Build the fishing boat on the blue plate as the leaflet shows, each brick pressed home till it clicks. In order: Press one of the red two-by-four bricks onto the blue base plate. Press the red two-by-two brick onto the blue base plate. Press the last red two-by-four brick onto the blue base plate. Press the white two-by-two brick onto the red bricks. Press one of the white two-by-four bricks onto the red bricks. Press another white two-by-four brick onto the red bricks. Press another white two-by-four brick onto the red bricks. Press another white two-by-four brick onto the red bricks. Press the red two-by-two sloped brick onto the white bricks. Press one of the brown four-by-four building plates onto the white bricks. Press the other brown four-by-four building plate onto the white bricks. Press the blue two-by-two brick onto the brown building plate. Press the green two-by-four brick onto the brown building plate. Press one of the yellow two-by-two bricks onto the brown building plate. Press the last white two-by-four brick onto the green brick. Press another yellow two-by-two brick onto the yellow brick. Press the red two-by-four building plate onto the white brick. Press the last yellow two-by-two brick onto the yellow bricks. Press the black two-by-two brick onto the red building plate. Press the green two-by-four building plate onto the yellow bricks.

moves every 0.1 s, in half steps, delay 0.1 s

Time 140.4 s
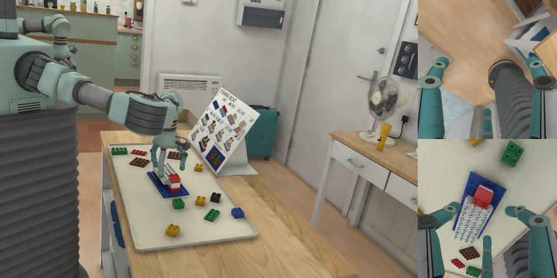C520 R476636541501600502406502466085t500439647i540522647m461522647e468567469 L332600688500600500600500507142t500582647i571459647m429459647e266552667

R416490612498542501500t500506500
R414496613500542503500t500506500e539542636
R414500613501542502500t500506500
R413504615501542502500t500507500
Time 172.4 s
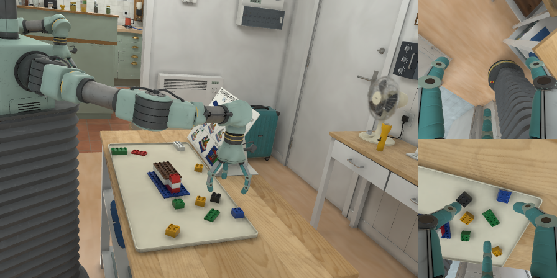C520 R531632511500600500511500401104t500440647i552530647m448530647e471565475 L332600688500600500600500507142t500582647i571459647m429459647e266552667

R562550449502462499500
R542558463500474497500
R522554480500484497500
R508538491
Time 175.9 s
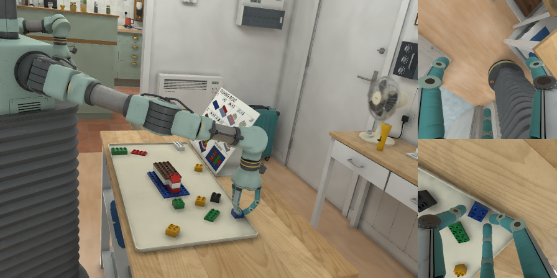C520 R544648502500600500537500407034t500449647i511506647m490506647e476574490 L332600688500600500600500507142t500582647i571459647m429459647e266552667

R497510500
R497502500
hold
hold
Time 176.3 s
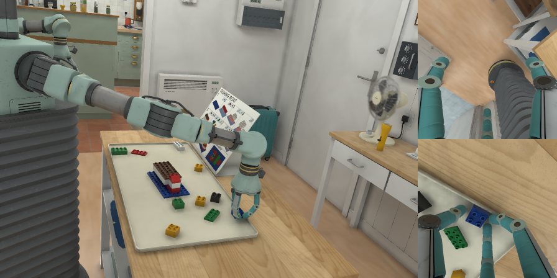C520 R544651502500600500537500407034t500449647i511506647m490506647e476575491 L333600688500600500600500507142t500582647i571459647m429459647e266552667

hold
Rt500505500i496498500m505497500
hold
Rt500505500i495498500m505497500
Rt500505500i495497500m504498500
Rt500505500m503498499
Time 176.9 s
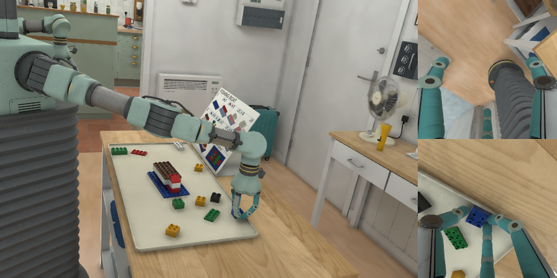C520 R544651502500600500537500407026t500454647i508504647m493504647e476575491 L333600688500600500600500507142t500582647i571459647m429459647e266552667

Rt500505500
Rt500501500i496499498m504499498
Rt500510498i485492491m515492491
Rt500520495i475486481m526486481
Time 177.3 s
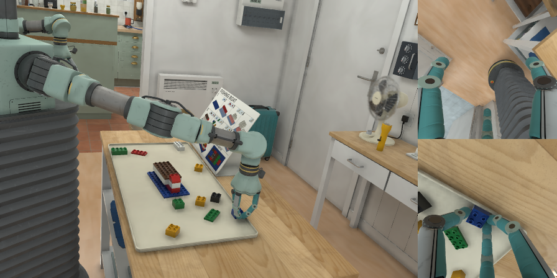C520 R544651503500600500537500407022t500457647i506503648m493503648e476575491 L333600688500600500600500507142t500582647i571459647m429459647e266552667

Rt500527491i469483472m532483472
hold
Rt500526491i469483472m532483472
Ri469483473
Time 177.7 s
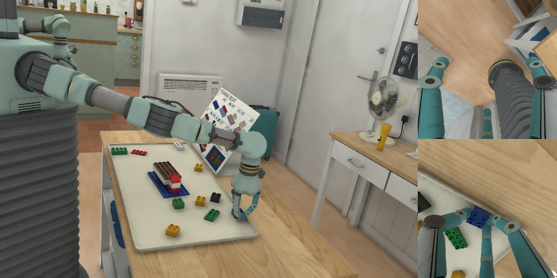C520 R544651502500600500537500407018t500460646i505501647m495501647e476575491 L333600688500600500600500507142t500582647i571459647m429459647e266552667

hold
hold
R496476501
R493456503
R479432515
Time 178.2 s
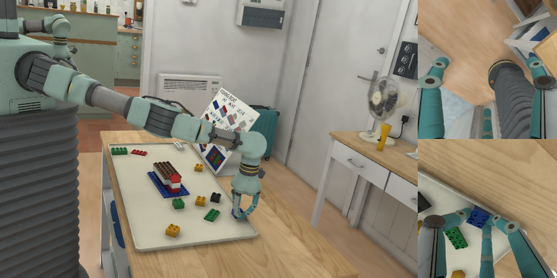C520 R544650503500600500537500407017t500460646i505502647m495501647e476574489 L333600688500600500600500507142t500582647i571459647m429459647e266552667

R458424531500498500500
R432430550
R412442566500496500500
R399458579
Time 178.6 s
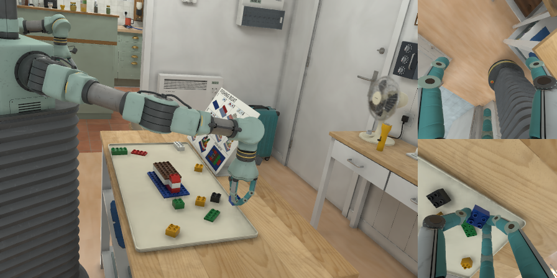C520 R539640507500600500538500407017t500460646i505502647m495501647e474568481 L333600688500600500600500507142t500582647i571459647m429459647e266552667

R395468586501496502500
R393478587501496502500
R391482588501494502500
R392486586
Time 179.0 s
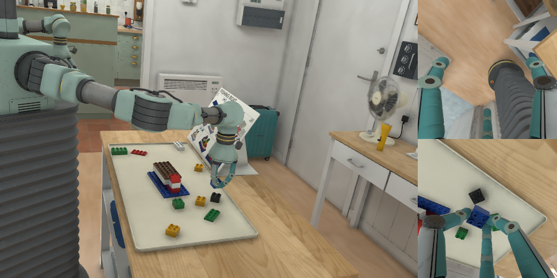C520 R522634520500600500539500408017t500460646i505502647m495501647e470565473 L332600688500600500600500507142t500582647i571459647m429459647e266552667

R390488587501494502500e507496512
R392492586
R390492587501494502500
R392496586
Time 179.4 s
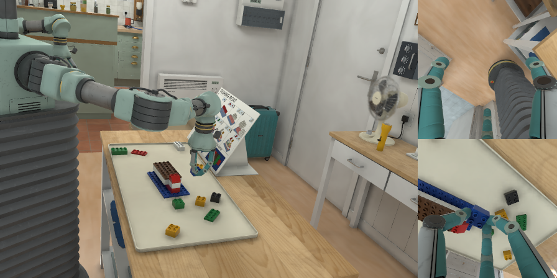C520 R505632535501600500542500409017t500460646i505502647m495501647e471565474 L332600688500600500600500507142t500582647i571459647m429459647e266552667

R393496584498496501500
R401500578498496501500
R410500570
R427504557501496502500
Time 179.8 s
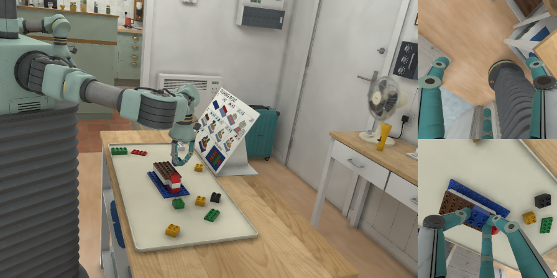C520 R485632551500600499545499410017t500460646i505502647m495501647e475567483 L332600688500600500600500507142t500582647i571459647m429459647e266552667

R441506545
R460510530
R475512517
R488512507
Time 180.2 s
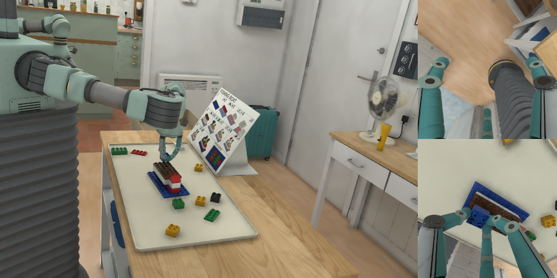C520 R477633558500600500546500411017t500460646i505502647m495501647e476569488 L332600688500600500600500507142t500582647i571459647m429459647e266552667

R496510501
R497506500
hold
R499500498
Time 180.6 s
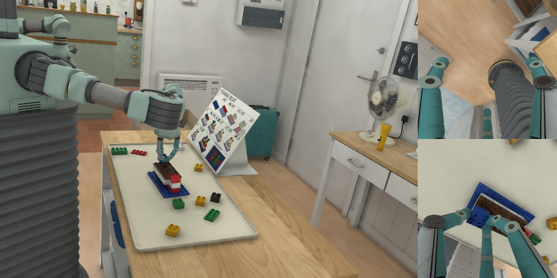C520 R475636560500600500546500411017t500460646i505502647m495501647e476570489 L332600688500600500600500507142t500582647i571459647m429459647e266552667

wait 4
R500498497
hold
R502498499
hold
hold
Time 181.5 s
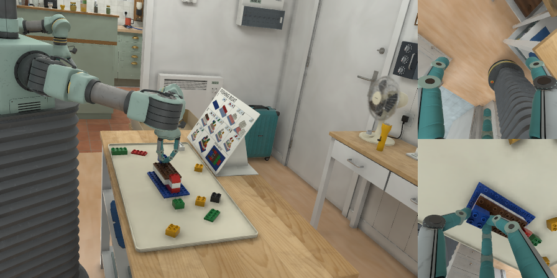C520 R475636559500600500546500411017t500460646i505502647m495501647e476570489 L332600688500600500600500507142t500582647i571459647m429459647e266552667

R499498498
hold
R499500498499500498500
R499504498
R497508500
R499510498
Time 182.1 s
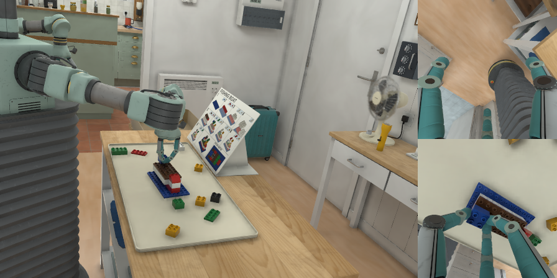C520 R476636559500600499546500411017t500460646i505502647m495501647e476570490 L332600688500600500600500507142t500582647i571459647m429459647e266552667

R499508498
hold
hold
R499500498
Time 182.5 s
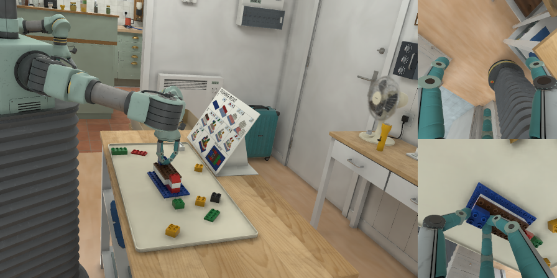C520 R476638560500600499546499411017t500460646i505502647m495501647e476571490 L332600688500600500600500507142t500582647i571459647m429459647e266552667

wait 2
R499508498500500497500
R499514496
R498520494497500497500t500525492
R498524491496500498500
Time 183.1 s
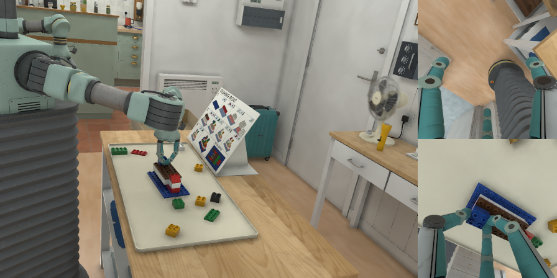C520 R476638560501600500546499411017t500460646i505502647m495502647e476571490 L332600688500600500600500507142t500582647i571459647m429459647e266552667

R499522493
hold
R499520493
hold
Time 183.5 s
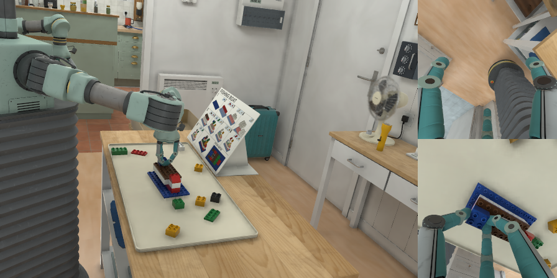C520 R475639560502600500546499411017t500460646i505501647m495501647e476571490 L332600688500600500600500507142t500582647i571459647m429459647e266552667

hold
R499510496498500501500t500513497i483491488m518491488
R500500497500500503500t500501500i499500500m501500500
R500498500t500499500i501501500m499501500
R500498500t500498500i502501500m498501500
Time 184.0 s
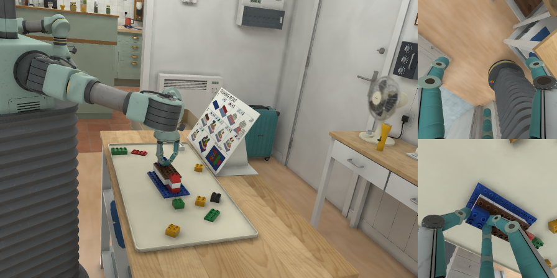C520 R476639559501600500546500411021t500458646i506502647m494502648e476571490 L332600688500600500600500507142t500582647i571459647m429459647e266552667

R500498500t500497500i503501500m497502500
R497492500t500492500i510505499m491506499
R494478502t500484500i523514499m477514499
R486460509t500481501i529518500m470518500
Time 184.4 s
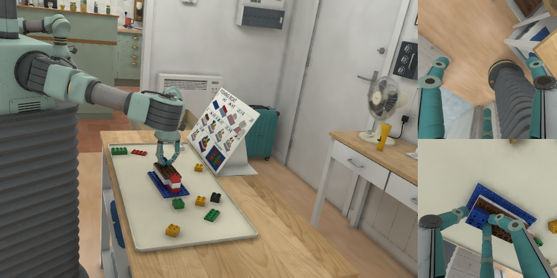C520 R476638560501600499546499411032t500452646i511505647m489505647e476571490 L332600688500600500600500507142t500582647i571459647m429459647e266552667

R468452524500502500500t500488500i526516500m474516500
R444454543500504500500t500497500
R422466563500506500500t500503500e518492579
R407476576t500505500e517502597
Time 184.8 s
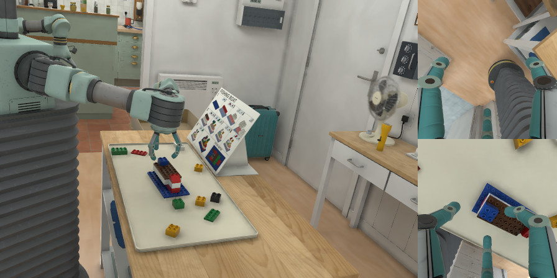C520 R470631564501600500545499410085t500438646i539522647m461523647e477569493 L332600688500600500600500507142t500582647i571459647m429459647e266552667

R399484582500504500500t500506500
R398490583500506500500t500507500
R396496582501506502500t500507500
R396502582501506502500t500507500
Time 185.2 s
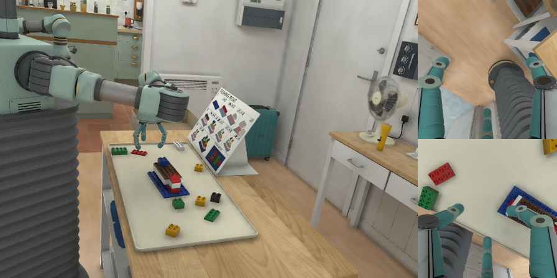C520 R454629578501600499542499409083t500446647i541523647m459524647e480570511 L332600688500600500600500507142t500582647i571459647m429459647e266552667

R396506582501504502500t500506500
R398512583501506502500
R401524581
R405534577501506502500
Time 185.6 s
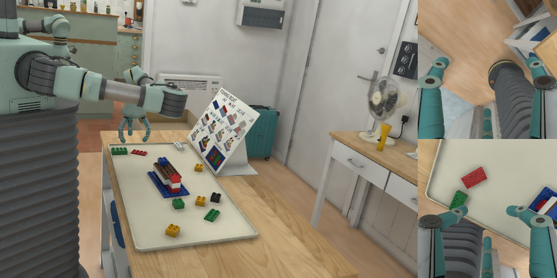C520 R435631594500600500539500408078t500453647i541523647m459524647e476575538 L332600688500600500600500507142t500582647i571459647m429459647e266552667

R423550560
R444560543
R470560520
R488548507
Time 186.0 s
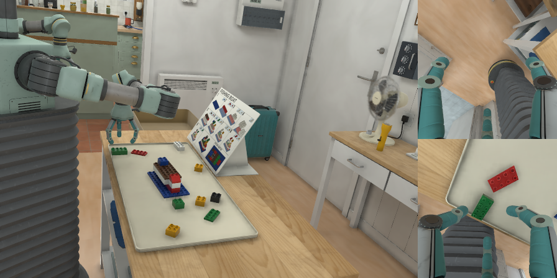C520 R424640603500600500537500407078t500453647i541523647m459524647e470582551 L332600688500600500600500507142t500582647i571459647m429459647e266552667

R497528500
hold
hold
hold
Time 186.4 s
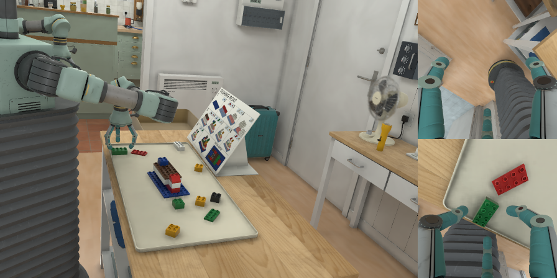C520 R424644604500600500537500407078t500453647i541523647m459524647e470585551 L332600688500600500600500507142t500582647i571459647m429459647e266552667

R500498497t500511500i492495500m508495500
Rt500516500i491495501m509495501
Rt500516500i491495501m509495501
R500498497t500512500i491495501m509495501
Ri490495500m510494500
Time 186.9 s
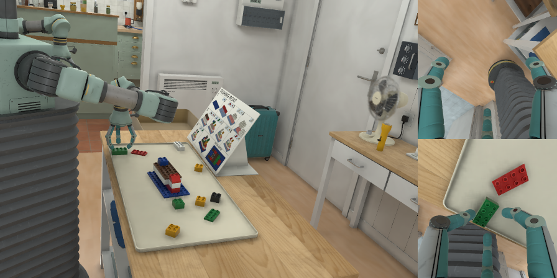C520 R424644604500600500537500407054t500469647i532518647m468519648e470585550 L332600688500600500600500507142t500582647i571459647m429459647e266552667

Ri490494499m510494499
Ri492495499m508495499
hold
hold
